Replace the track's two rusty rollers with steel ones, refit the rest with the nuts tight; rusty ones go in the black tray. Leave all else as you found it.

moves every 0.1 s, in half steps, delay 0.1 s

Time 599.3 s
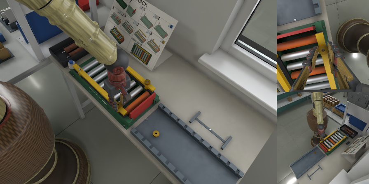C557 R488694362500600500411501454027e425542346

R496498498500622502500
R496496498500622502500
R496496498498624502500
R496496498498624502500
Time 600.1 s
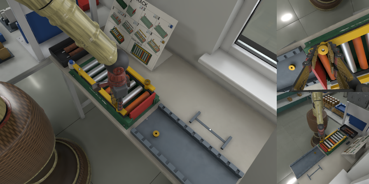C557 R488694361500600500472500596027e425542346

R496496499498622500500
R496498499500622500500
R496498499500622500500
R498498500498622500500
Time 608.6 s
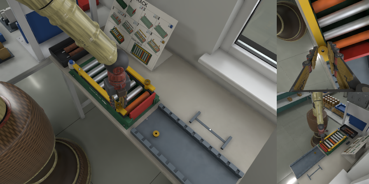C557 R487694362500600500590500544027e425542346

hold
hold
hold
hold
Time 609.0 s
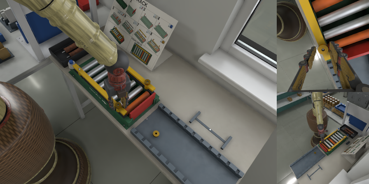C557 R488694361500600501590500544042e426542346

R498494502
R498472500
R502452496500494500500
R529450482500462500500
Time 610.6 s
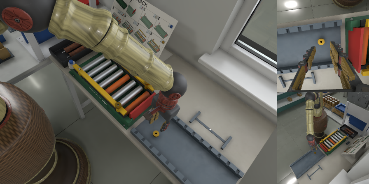C557 R531694337498600501434498575042e450559335

R496562501
R496532501
R496512499
hold
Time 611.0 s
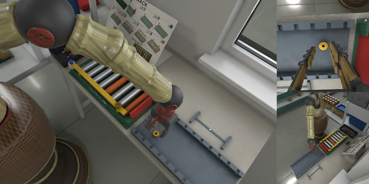C557 R532708337500600500430500571042e455567335

hold
hold
R498514502
R496530503
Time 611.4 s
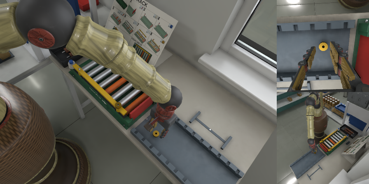C557 R532708337500600500430500571043e455568335

R496538503
R498528502
R496514499500498500500
hold
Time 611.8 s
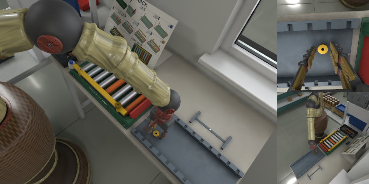C557 R531716338500600500430500571043e458572335

hold
R498496500
R498498500500500500483
hold
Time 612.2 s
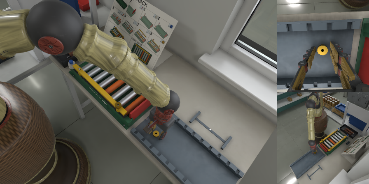C557 R531716338500600500429500570042e458572335

hold
hold
hold
hold
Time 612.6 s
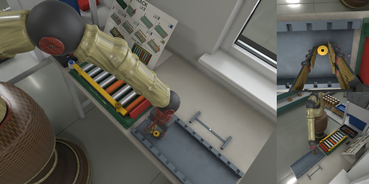C557 R531716338500600500429500570028e458572335

hold
R498496500500500498497
hold
hold
hold
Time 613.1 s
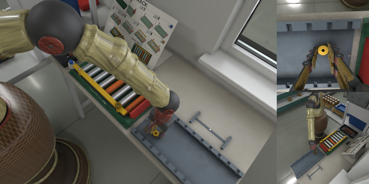C557 R531716338500600500429500570028e458572335

hold
R498492500
R498472500
R498446500
R498414500
R492396501500498502500
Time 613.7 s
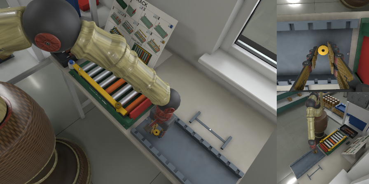C557 R532711338501600500429500570027e456569335

R484390514500488502500
R468400530500472502500
R451426552500452500500
R433454568500436500500
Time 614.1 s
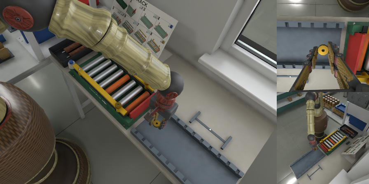C557 R527689342500600500420500560027e444552338

R421480577500428502500
R421490580500426502500
R419496580502424502500
R419496580502424500500
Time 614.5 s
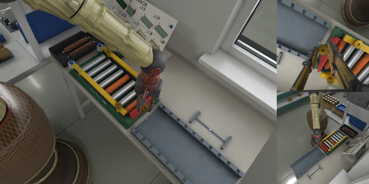C557 R514685356500600499402501520027e436547344

R419498578502424500500
R419496580502424502500
R419496580502424502500
R421496580502424502500
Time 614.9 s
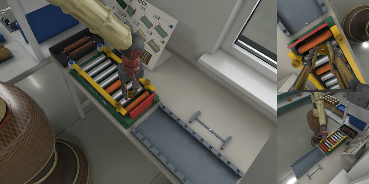C557 R498685373500600500406500466027e427542351

R421496580502424500500
R421496580502424500500
R419496578502424502500
R419496578502424502500
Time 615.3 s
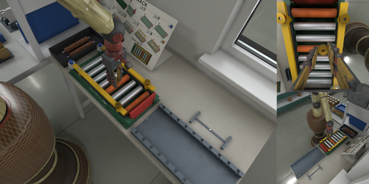C557 R482685390501600500438500421027e418539358

R418496576502426502500
R412496571502426500500
R405496562502424500500
R401496552502424502500
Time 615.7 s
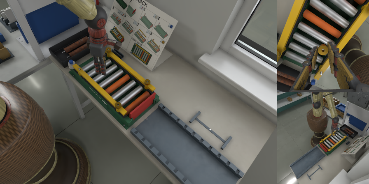C557 R465685406500600499488499401027e410537365

R395498531502426502500
R397502513502430502500
R421512502502446502500
R452520498502466502500
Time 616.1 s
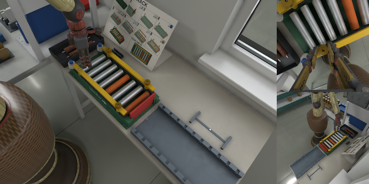C557 R441686414501600500545499411027e397534367

R480518497502484502500
R492508497
hold
hold
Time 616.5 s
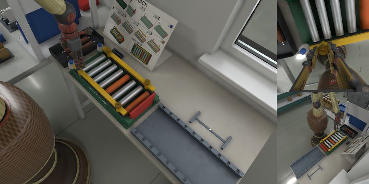C557 R437689414500600500554500416027e397535368

hold
hold
hold
R502498498
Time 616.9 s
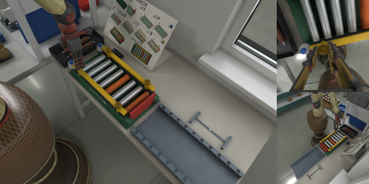C557 R437689414500600500554500416027e397535368

R502498496
hold
hold
hold
R498500498500500500490
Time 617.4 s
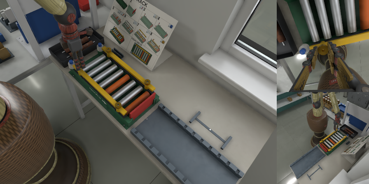C557 R437689414500600500554500416027e398535368

R498504498500500500490
R498502498500500500490
R498498498
hold
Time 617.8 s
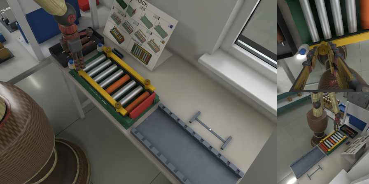C557 R437690414500600500554500416027e398535368

hold
hold
hold
hold
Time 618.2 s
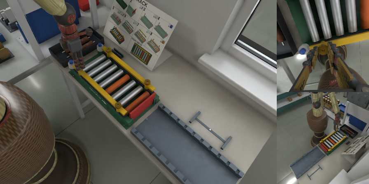C557 R437690414500600500554500416027e398535368

R499500496
R497504494
R497508494
R497510496
R498510498
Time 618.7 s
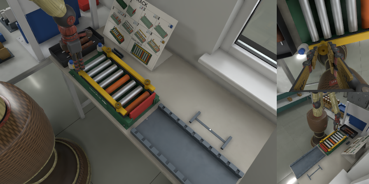C557 R436692413500600500554500416027e398536369

R502510498
R502506498
hold
R502498498
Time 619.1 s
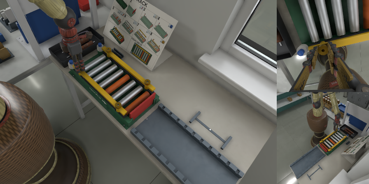C557 R436694413500600500554500416027e399537370

hold
hold
R502500498
R502504498
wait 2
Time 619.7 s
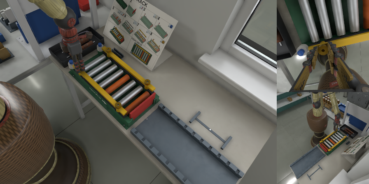C557 R436694413500600500554500416027e400537370

R502504498500550500500
R502504498500598498500
R502504498500622498500
R502504498500624500500
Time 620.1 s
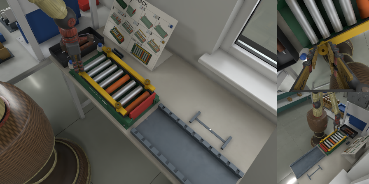C557 R436694413500600500513500401027e400537370

R502504498498626500500
R502504496498624500500
R502504496498624500500
R502502496500626500500
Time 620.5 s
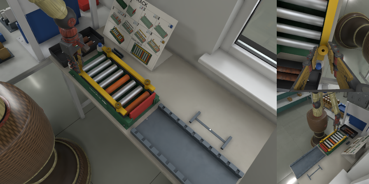C557 R437694413500600500440500420027e400537371

R502502496500626500500
R501502496498624500500
R501502496498624500500
R501502496498624500500
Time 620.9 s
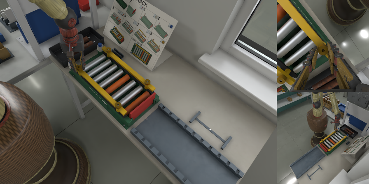C557 R437694413500600500400500496027e400537370

R501502496500626498500
R501502496500626498500
R499502496498626500500
R499502496498624500500
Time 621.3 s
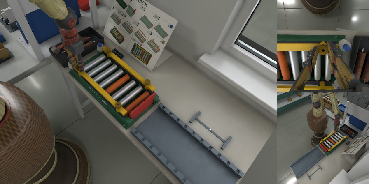C557 R437694413500600500434500575027e400537370

R499502496498624500500
R499502496498624498500
R498502498498626498500
R498502498498626500500
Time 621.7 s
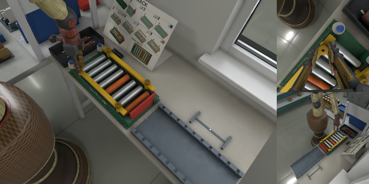C557 R437694413500600500515500599027e400537370

R498502498500624500500
R498500498500624500500
R500500500498626500500
R500500500498626500500
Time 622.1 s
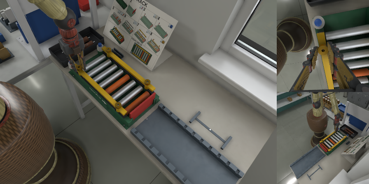C557 R437694413500600500586500551027e400537370

R500500500500624500500
R500500500500616500500
R500500500500576500500
R500500498500532500500
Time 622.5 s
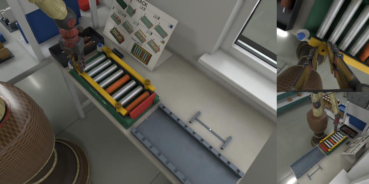C557 R436694413500600500594500467027e400537371

hold
hold
R502500498500498500510
R502500498500496500500
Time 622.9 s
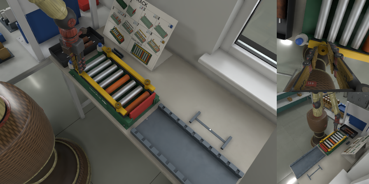C557 R436694413500600500589500454027e400537371

R502500498500488500500
R502500498500474500500
R502500498500436500500
R499498496502400500500
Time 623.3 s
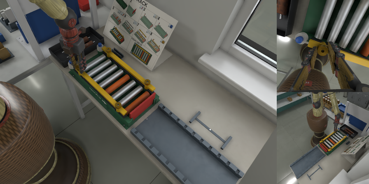C557 R437695413500600500595500468035e400537371

R499496496502382500500
R499496496502378500500
R500496498500378500500
R500496498500378500500
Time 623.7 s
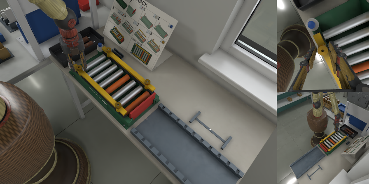C557 R437694413500600500587500549037e400537370

R500496498500378500500
R500496498500378502500
R500496498500378502500
R500496498502378502500
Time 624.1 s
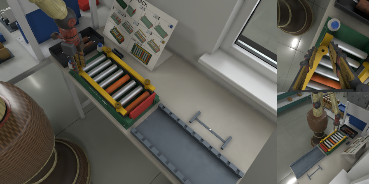C557 R437694413500600500519500598037e400537371

R498498498502378500500
R498496498502378500500
R498496498500378500500
R500496498500378500500
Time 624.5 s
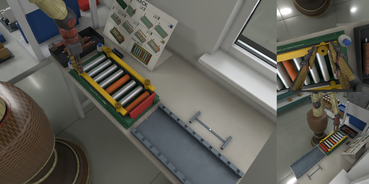C557 R437694413500600500436500577037e400537370

R500498498500378500500
R500498498500378502500
R500496498500378502500
R500496498502378500500
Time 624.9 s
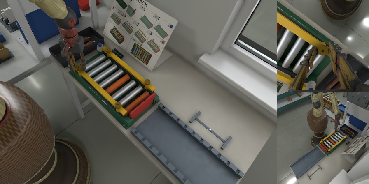C557 R437694413500600499401500490037e400537371

R500496498502378500500
R501496496502378500500
R500496498500378500500
R500496498500378500500
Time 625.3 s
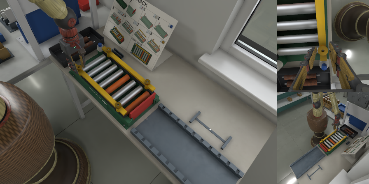C557 R437694413500600500444500417037e400537370

R498496498500378500500
R498496498502378502500
R500496498502378502500
R500496498502386500500
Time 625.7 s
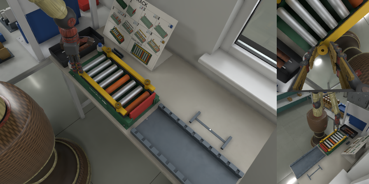C557 R437694413500600500518500402037e399537370

R500498498500428500500
R498498498500472500500
R500498498
hold
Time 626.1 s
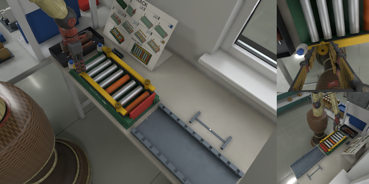C557 R437694413500600500558500418037e400537370

R500496498500500500485
R500496498500502500500
R500498498500504500500
R498498498500512500500
R498498498500526500500
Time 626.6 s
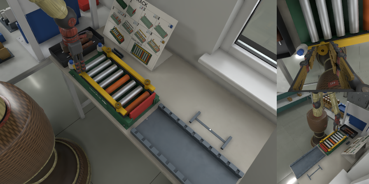C557 R437694413500600500556500417036e400537370

R500496498500564500500
R501496496500600498500
R501496496500618498500
R500496498500622500493
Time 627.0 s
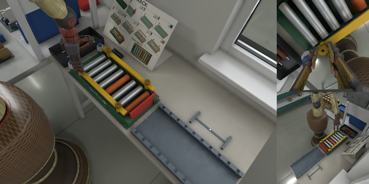C557 R437694413500600500496500400027e399537370

R500496498500622500500
R500496498500622500500
R500496498500622500500
R500496498498622500500
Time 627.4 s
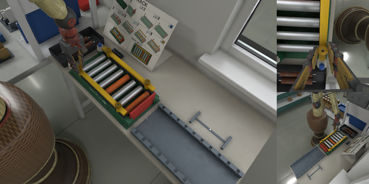C557 R437694413500600500428500431027e400537370

R500496498498622500500
R500496498500622500500
R500496498500622500500
R500496498498622500500
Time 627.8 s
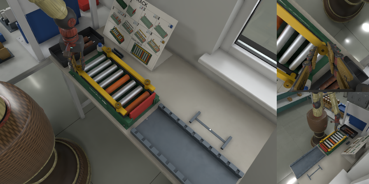C557 R437694413500600500401500511027e400537370

R500496498498622498500
R500496498498624498500
R500496498500624498500
R500496498500622498500
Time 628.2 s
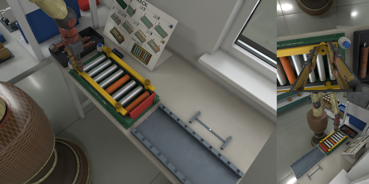C557 R436694413500600500455499589027e400537370

R500496498498622500500
R501496496498622500500
R501496496498622500500
R501496496498622500500
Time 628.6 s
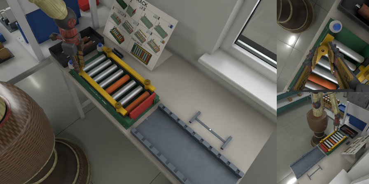C557 R437694413500600501529499596027e400537370

R501496496498622500500
R501496496498622500500
R501496496498622500500
R501498496498622500500
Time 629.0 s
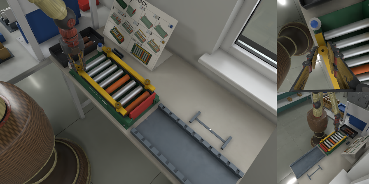C557 R437694413500600501596500529027e400537370

R501498496498622500500
R501498496498614500500
R501496496498574502500
R501496496498530502500
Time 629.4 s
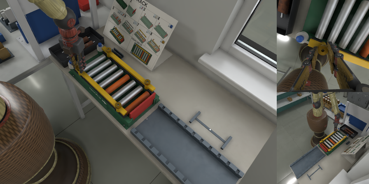C557 R437694413500600501590500456027e400537370

hold
hold
R501496496500498500510
R501496496500496500500
R501496496500486500500
